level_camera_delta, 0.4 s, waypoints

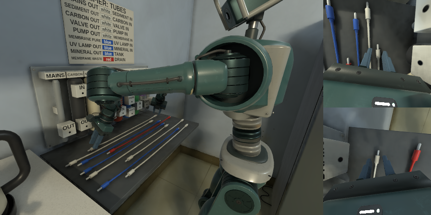R -22 387 1091, -16 88 45, 96 24 -13, 31. L -301 390 623, -41 90 -17, -68 -18 71, 30. Base. Camera 427, 1 30 95, 100 -4 0

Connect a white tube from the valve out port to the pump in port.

R495503501500496500504 L495504505501506501500 B500500500
